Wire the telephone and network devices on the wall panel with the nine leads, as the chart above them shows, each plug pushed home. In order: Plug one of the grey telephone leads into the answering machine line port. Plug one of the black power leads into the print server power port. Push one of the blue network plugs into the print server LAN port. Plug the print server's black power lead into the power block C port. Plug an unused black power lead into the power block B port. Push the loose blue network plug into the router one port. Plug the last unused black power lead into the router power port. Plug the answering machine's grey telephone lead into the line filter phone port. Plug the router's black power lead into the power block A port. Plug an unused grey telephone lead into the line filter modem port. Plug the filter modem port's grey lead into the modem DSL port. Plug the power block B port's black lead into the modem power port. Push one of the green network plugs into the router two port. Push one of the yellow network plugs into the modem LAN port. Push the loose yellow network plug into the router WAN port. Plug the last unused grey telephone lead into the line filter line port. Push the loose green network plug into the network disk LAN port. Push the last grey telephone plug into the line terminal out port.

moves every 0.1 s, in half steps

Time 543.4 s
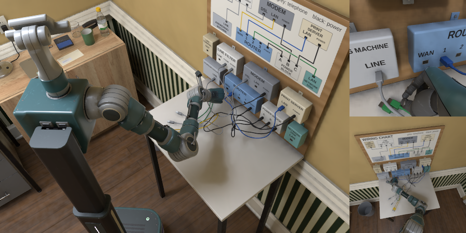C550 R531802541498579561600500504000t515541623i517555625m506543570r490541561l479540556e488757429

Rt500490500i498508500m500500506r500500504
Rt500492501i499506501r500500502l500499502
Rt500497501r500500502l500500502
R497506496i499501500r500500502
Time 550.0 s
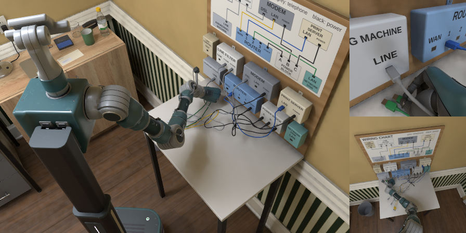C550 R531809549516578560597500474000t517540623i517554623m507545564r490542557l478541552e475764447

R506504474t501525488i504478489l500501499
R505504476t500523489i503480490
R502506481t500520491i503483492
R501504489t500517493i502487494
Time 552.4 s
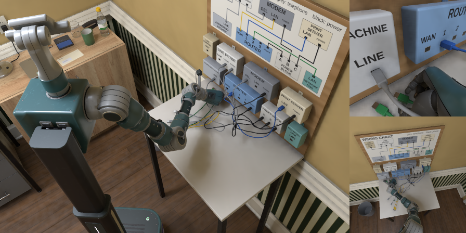C550 R534810545516579559596500474014t515527624i515567626m506543574r490540566l479539559e477763444

R499502497
hold
Ri500500499
R496502498501500498500
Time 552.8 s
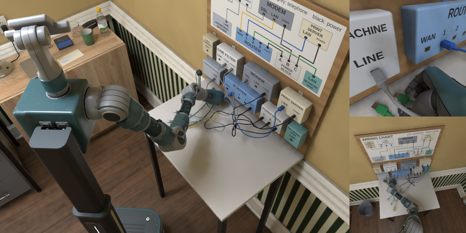C550 R534810545516579559596500474014t515526624i515567626m506543574r490540566l479539559e477763444

R496500498499500493500
R496500498498500490500
hold
R498500499i500500501
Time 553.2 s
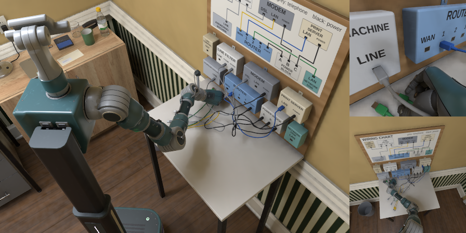C550 R534810545519579559596496474014t516526624i515567625m506544574r490540566l479539559e476764444

hold
Rt499505500i500497500
Ri500494500
Rt499505500
Rt499505500i500495500
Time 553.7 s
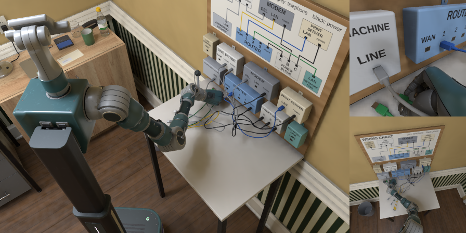C550 R534810545519579559596496474007t516531625i515562626m506544574r490540566l479539559e476764445

Rt499505500i501494500
Rt499505500i501494500
Rt499503499i501496499
Rt500511496i502489496m500500498r500501498l500500499
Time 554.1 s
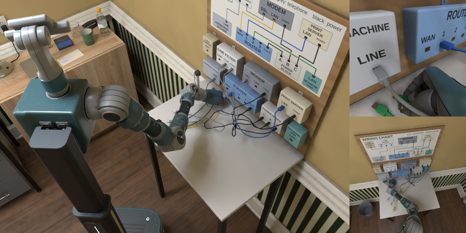C550 R534810545519579559596496474004t516532625i516559626m506544574r490540566l479539559e476764445

Rt501519493i503482492m500500497r500500497l500500497
Rt501522491i503480491
Rt500519493i502483493m500500497r500500497
R497502496t500512496i501489496m500500497r500500497l501501498
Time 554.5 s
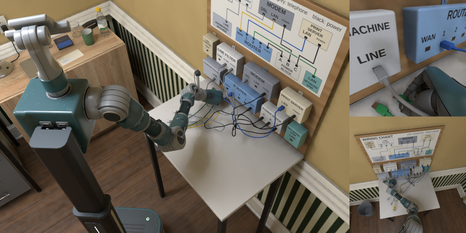C550 R534810546519579559596496474002t516534624i516558625m506544571r490540563l479539557e476764445

R498498495t500510497i502491497m500500497r500500497l501501498
R499492493t500511497i502489497m500500497r500500497l501501498
R500482487t500513496i502487495m500500497r500500497l500500498
R500470480501500498500t500510498i501490497m500500497l500500498
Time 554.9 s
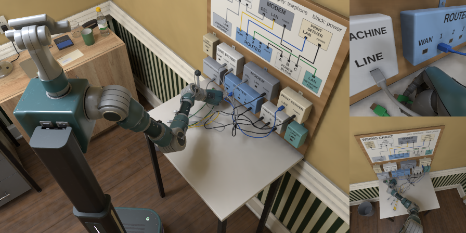C550 R534809544519579558596496474003t516534624i516559626m506544567r490540560l479540554e476764443

R500458471m500500497r500501497l500500498
R495446464t501510497m500500497l500501498e519492460
R486436454500504500500e517494455
R480428444500512500500t502512496i502488496m500501498r499501499e508498455
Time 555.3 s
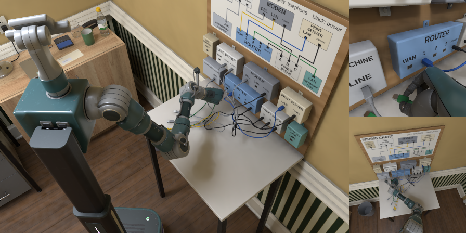C550 R533797536521579558596496471003t515534624i516559626m506544564r491541557l479541551e479763435

R473428436499520502500t502514496i502485495l500501499
R472434434499530502500t502516495i503483494r499502499
R473448434500534504500t502518494i503482493
R476462433500536504500t503520492i504480491
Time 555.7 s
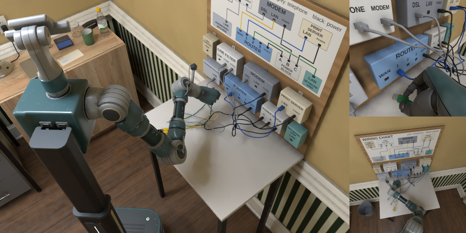C550 R528786524529579554589497455003t516534624i516559626m506545563r490542556l478542551e476765429

R484474431498538504500t503521492i504479491e479510492
R493484426498538504500e483508490
R517498431501536503500e488506492
R547514447501534503500e498502504
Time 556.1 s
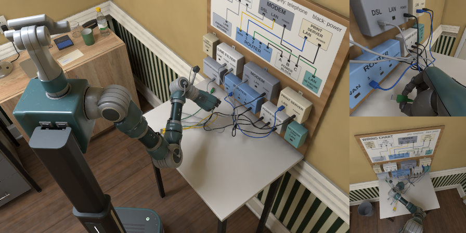C550 R528782509540580545575499434002t516535624i520558626m506545563r490543556l478542551e472767427

R552520469501526503500t504518494i499482493
R530510488t504511496i498488495
Rt504514496i499486495
Rt502510497i500490496
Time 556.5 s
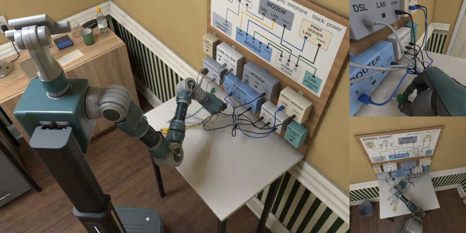C550 R536785505544580540567501426003t518534624i516559626m506545563r490543556l478542551e473767428

Ri501491497
Rt500510497
R498500499
R498500499
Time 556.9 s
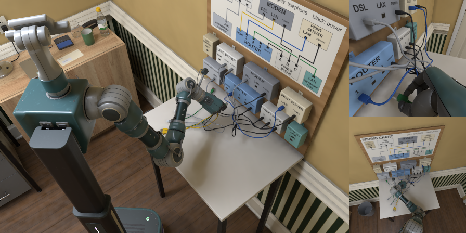C550 R536785505544580540567500426003t518534624i516559626m506545563r490543556l478542551e473767428

hold
R496500498
hold
hold
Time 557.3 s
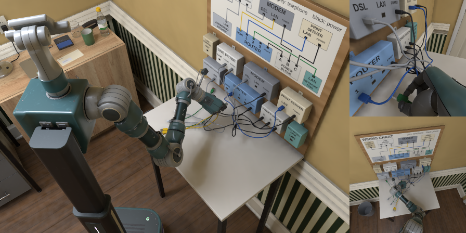C550 R536785505544580540567500426003t518534624i516559626m506545563r490543556l478542551e473767428

hold
hold
hold
R524494509t499509497i502490497
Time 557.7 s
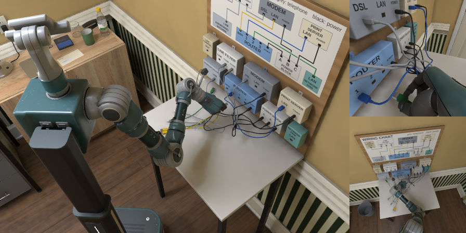C550 R536785505544580540567500426003t518534624i516559626m506545563r490543556l478542551e473767428

R551492519
R555494524
R539498521t499512497i502487496
R525498516t499510497i501490496
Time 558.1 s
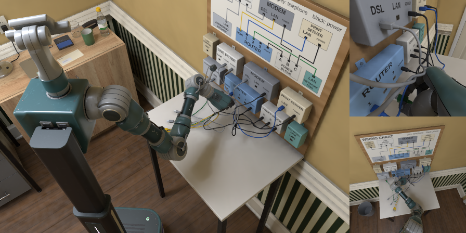C550 R546784510544580540567500426003t516534624i517559626m506545563r490543556l478542551e477765434

R516498512e517490515
R508498506i501489496
hold
hold
hold
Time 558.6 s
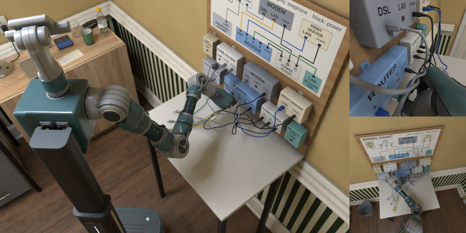C550 R548784511544580540567500426003t515534624i516559625m506545563r490543556l478542551e479763436

R499498502497512496500
R500498504494520495500
R503498508495516496500t501511497i502488497
R506498507t501510497i502489497
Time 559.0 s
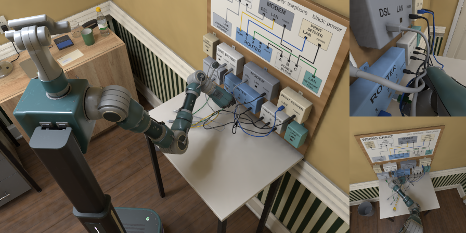C550 R549784512549580534560497420003t515534624i516559625m506545563r490543556l478542551e478763441

hold
hold
hold
hold
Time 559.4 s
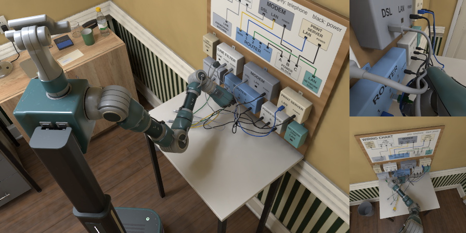C550 R550784513550580534559497420003t515534624i516559626m506545563r490543556l478542551e479763442

hold
hold
R498498499
hold
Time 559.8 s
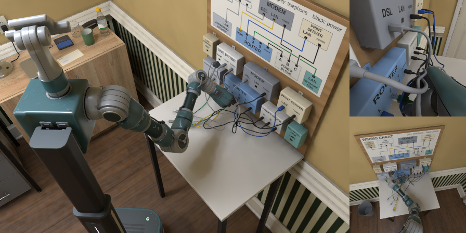C550 R550784513550580534559497420003t515534624i516559626m506545563r490543556l478542551e479763442

R498498499498502499500
R500498500498506499500
R501496503498510499500
R503496504t501511497i502488496
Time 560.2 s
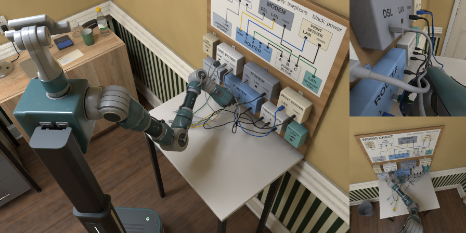C550 R550784513551580532557496418003t515534624i516559626m506545563r490543556l478542551e478763444

R503498504500504500500t501513496i502485495
R505498503t501511497i501488496
R504498502
R504498502t503513496i502485495
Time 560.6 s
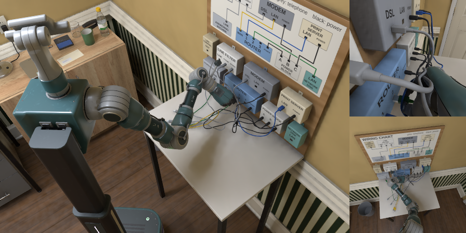C550 R551784514552580530555496416003t512535624i516559626m506545563r490543556l478542551e479762446

Rt504515495i503483494
Rt504517494i503481493
Rt505519493i504479491
Rt505521492i504477490
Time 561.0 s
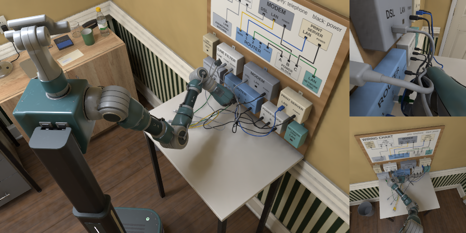C550 R551784514552580530555496416002t512535624i516559626m506545563r490543556l478542551e479762446

hold
hold
hold
hold
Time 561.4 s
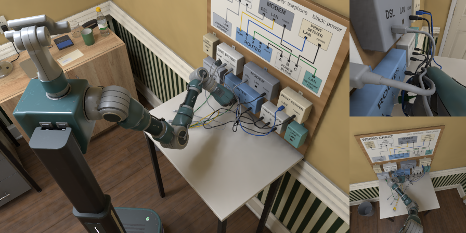C550 R552784513552580530555496416000t510538623i523558626m506545563r490543556l478542551e479762446

hold
hold
R499500506
R500500509
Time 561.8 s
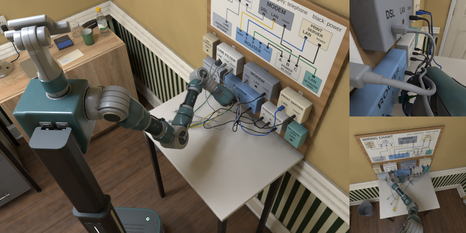C550 R552784513552580530554496416000t510538623i523558626m506545563r490543556l478542551e479762446

hold
hold
hold
R495500502
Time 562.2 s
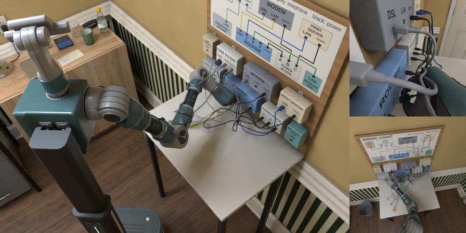C550 R552784514552580530554496416000t509539622i523558626m506545563r490543556l478542551e479762447

R491500500
R486500496
R486498491
R489498490
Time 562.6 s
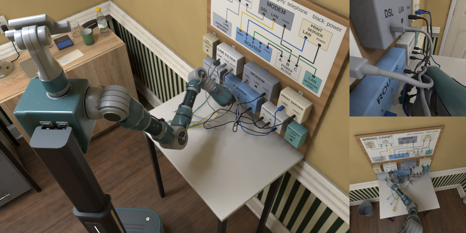C550 R550784514552580530555496417000t508539622i523557626m506545563r490543556l478542551e478763446

hold
Rt508511497i496485494
Rt507506499i494491496
hold
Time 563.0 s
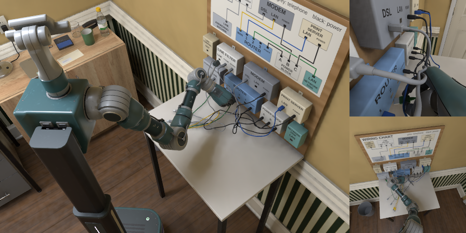C550 R549784513552580530555496417001t509536623i518559626m506545563r490543556l478542551e478763445

Ri498489496
hold
R497496496
hold
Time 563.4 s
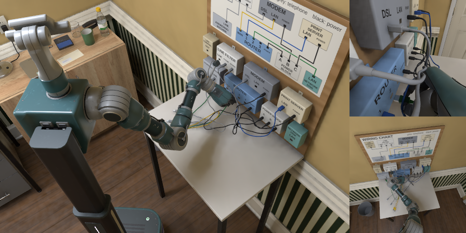C550 R549784513552580530555496417003t512534624i516559626m506545563r490543556l478542551e478763445

hold
hold
R502498496511502501500
R504498495521504503500
R504498495516502503500
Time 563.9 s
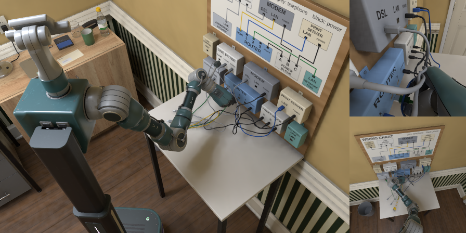C550 R550784513551578535554502416003t512534624i516559626m506545563r490543556l478542551e477764444

R504496500
R502498501
hold
hold
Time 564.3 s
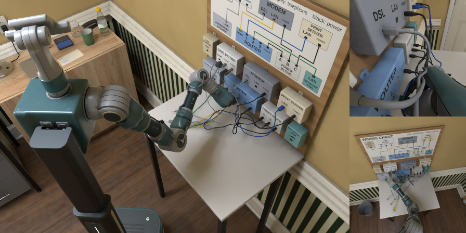C550 R551784513551578537554505416003t512534624i516559626m506545563r490543556l478542551e477764444

hold
R500498500
R504498502
R505496503
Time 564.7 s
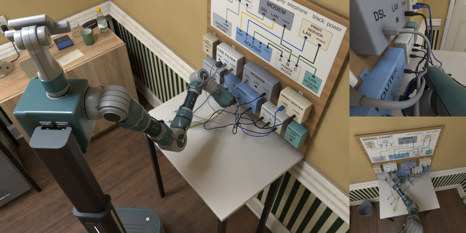C550 R551784513551578537554505416003t512534624i516559626m506545563r490543556l478542551e477763444

R504496502
R502496501
Rt505513497i503486496
R501498498t505515496i503484495
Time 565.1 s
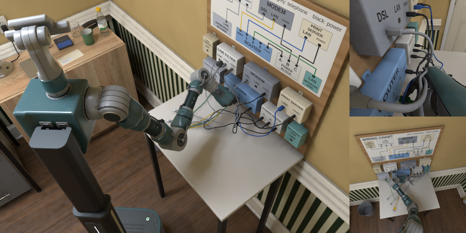C550 R552783514551578537554505416003t511534624i516559626m506545563r490543556l478542551e477763445

Rt505517494i503482493
Rt506520493i503480492
R500498500t506522492i503478491
Rt506523492i503477490
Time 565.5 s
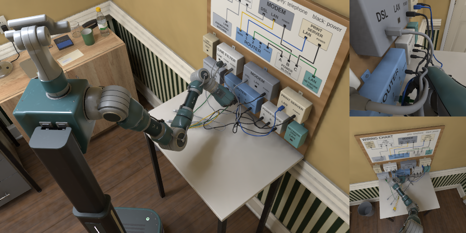C550 R552784514551578537554505416002t511535624i518558626m506545563r490543556l478542551e477763445

R503498504
R504498506
hold
hold
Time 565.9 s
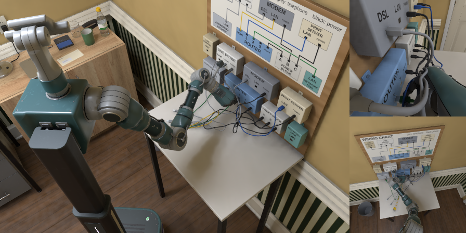C550 R552784514551578537553505416001t510536624i517559626m506545563r490543556l478542551e478763446

hold
R501498507
R502498510
hold
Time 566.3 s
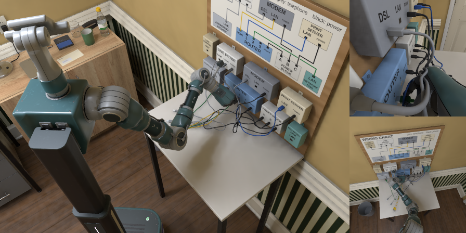C550 R552783514551578537553505416001t510536624i517559626m506545563r490543556l478542551e478763446

hold
R501500507504504495500
R498502508507510490500e498498508
R496502509508514488500
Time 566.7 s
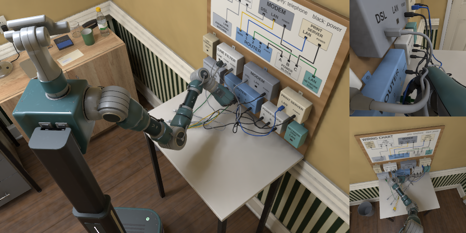C550 R552783514555575536550505414001t509537624i516559626m506545563r490543556l478542551e477763447

R496502509507514490500
R498502510
hold
R499500506501500498500
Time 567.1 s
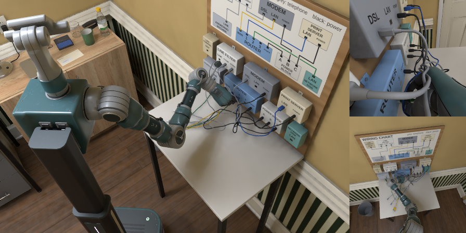C550 R552784515560572535545506411000t509537623i516560626m506545563r490543556l478542551e476763448

hold
hold
R501502507505500494500
R501504507508502488500
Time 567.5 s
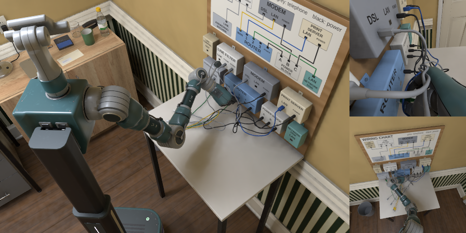C550 R552784515562571535544506411000t509537623i516560626m506545563r490543556l478542551e476763448

R501504507509504485500
R500504509509504486500
R503502508507502490500
hold
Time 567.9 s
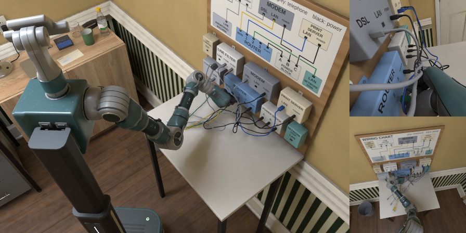C550 R552784515568563537542507410000t509538623i516560626m506545563r490543556l478542551e474764447

R503500508
hold
hold
R503500508t508524490i504471487
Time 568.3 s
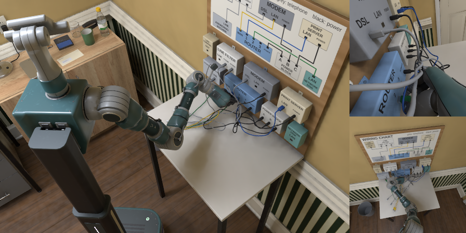C550 R552784515569563537542507410000t509538623i516560626m506545563r490543556l478542551e474764447

Rt509531485i506464481
R506500511t509532484i506463480
R507500512i506463480
hold
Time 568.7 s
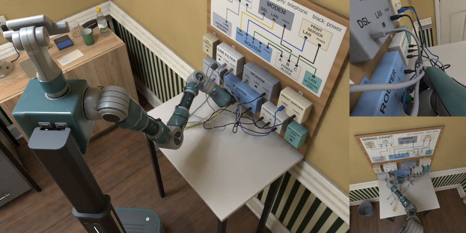C550 R553784516569563537542507409000t508539623i516561626m506545563r490543556l478542551e474764448

hold
Ri507462480
hold
hold
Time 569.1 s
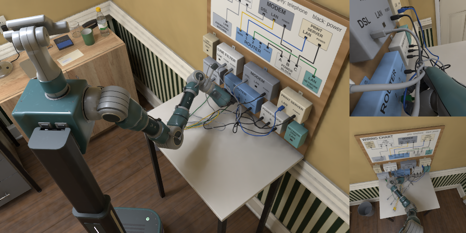C550 R553784516569563537542507409000t508540622i516561627m506545563r490543556l478542551e474764448

R505502513
R506502516
hold
hold
hold
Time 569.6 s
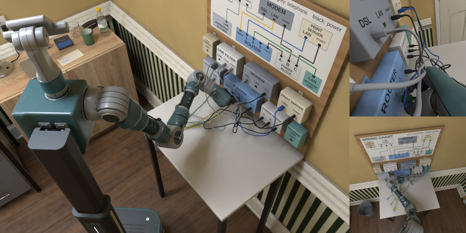C550 R553784516569563536542507409000t507541622i516562627m506545563r490543556l478542551e474764449

R506502516
R507502519
hold
hold
